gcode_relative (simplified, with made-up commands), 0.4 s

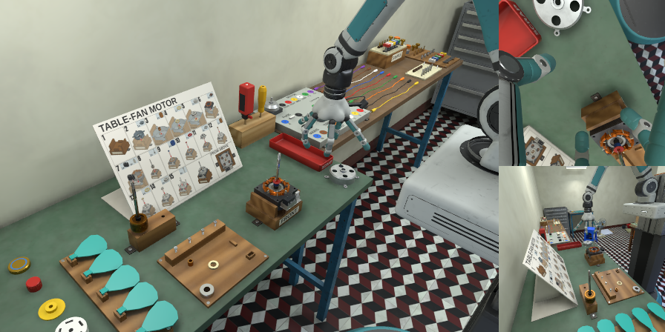R 490 -82 173, 0 1 -100, -4 100 1, 95, tips 0 -55 147, 112 -37 129, 32 45 147, -33 45 147, -112 -36 130. Base. Camera 4 819 761, 54 -62 -57, -74 -68 4

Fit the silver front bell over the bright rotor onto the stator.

G91 G1 X-11.6 Y-73.9 Z-52.5 A0.1 B-0.1 C25.8 S95.8
